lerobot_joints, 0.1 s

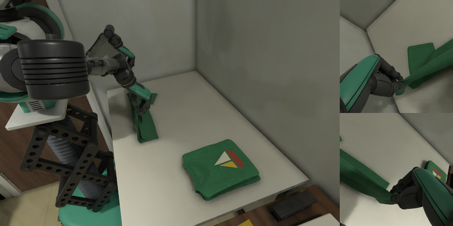R joints 113 55 -126 135 -117 65 -94, 344 -139 956, -29 1 -96, 96 0 -29, 0, tips 13 39 125, 22 51 126, 1 50 126, -12 47 122, -27 49 109. L joints 2 25 7 133 27 -111 13, 352 276 958, -30 -1 -96, -95 -1 30, 0, tips 15 -37 125, 22 -52 126, 4 -50 125, -13 -47 122, -28 -49 109. Torso joints 326. Base. Camera 305 -790 1419, 20 76 -62, 95 -31 -8
{"right_j1.pos": 113.0, "right_j2.pos": 54.9, "right_j3.pos": -125.9, "right_j4.pos": 135.0, "right_j5.pos": -116.8, "right_j6.pos": 65.1, "right_j7.pos": -94.0, "right_grip.pos": 0, "right_thumb_x.pos": 13.1, "right_thumb_y.pos": 38.8, "right_thumb_z.pos": 124.8, "right_index_x.pos": 21.6, "right_index_y.pos": 50.8, "right_index_z.pos": 125.8, "right_middle_x.pos": 1.5, "right_middle_y.pos": 49.9, "right_middle_z.pos": 126.0, "right_ring_x.pos": -12.3, "right_ring_y.pos": 46.9, "right_ring_z.pos": 121.8, "right_little_x.pos": -27.2, "right_little_y.pos": 48.6, "right_little_z.pos": 109.3, "left_j1.pos": 1.7, "left_j2.pos": 24.6, "left_j3.pos": 7.1, "left_j4.pos": 133.1, "left_j5.pos": 27.3, "left_j6.pos": -110.9, "left_j7.pos": 13.2, "left_grip.pos": 0, "left_thumb_x.pos": 15.5, "left_thumb_y.pos": -37.5, "left_thumb_z.pos": 124.9, "left_index_x.pos": 22.2, "left_index_y.pos": -51.6, "left_index_z.pos": 126.1, "left_middle_x.pos": 3.9, "left_middle_y.pos": -50.4, "left_middle_z.pos": 125.4, "left_ring_x.pos": -12.6, "left_ring_y.pos": -47.0, "left_ring_z.pos": 121.9, "left_little_x.pos": -28.1, "left_little_y.pos": -48.9, "left_little_z.pos": 109.5, "t1.pos": 325.7, "forward.pos": 0.0, "left.pos": 0.0, "turn_left.pos": 0.0}

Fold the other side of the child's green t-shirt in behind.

{"right_j1.pos": 111.3, "right_j2.pos": 54.3, "right_j3.pos": -125.8, "right_j4.pos": 133.5, "right_j5.pos": -117.9, "right_j6.pos": 64.4, "right_j7.pos": -94.0, "right_grip.pos": 0, "right_thumb_x.pos": 20.2, "right_thumb_y.pos": 78.1, "right_thumb_z.pos": 103.4, "right_index_x.pos": 18.4, "right_index_y.pos": 27.2, "right_index_z.pos": 113.9, "right_middle_x.pos": 5.4, "right_middle_y.pos": 37.1, "right_middle_z.pos": 119.1, "right_ring_x.pos": -12.3, "right_ring_y.pos": 46.4, "right_ring_z.pos": 121.7, "right_little_x.pos": -27.1, "right_little_y.pos": 48.5, "right_little_z.pos": 109.3, "left_j1.pos": 1.1, "left_j2.pos": 26.0, "left_j3.pos": 6.2, "left_j4.pos": 131.8, "left_j5.pos": 28.0, "left_j6.pos": -108.6, "left_j7.pos": 14.1, "left_grip.pos": 0, "left_thumb_x.pos": 19.9, "left_thumb_y.pos": -76.9, "left_thumb_z.pos": 103.4, "left_index_x.pos": 18.1, "left_index_y.pos": -28.3, "left_index_z.pos": 114.9, "left_middle_x.pos": 4.8, "left_middle_y.pos": -40.3, "left_middle_z.pos": 119.0, "left_ring_x.pos": -12.5, "left_ring_y.pos": -47.7, "left_ring_z.pos": 121.9, "left_little_x.pos": -28.0, "left_little_y.pos": -48.9, "left_little_z.pos": 109.5, "t1.pos": 326.7, "forward.pos": 0.0, "left.pos": 0.0, "turn_left.pos": 0.0}
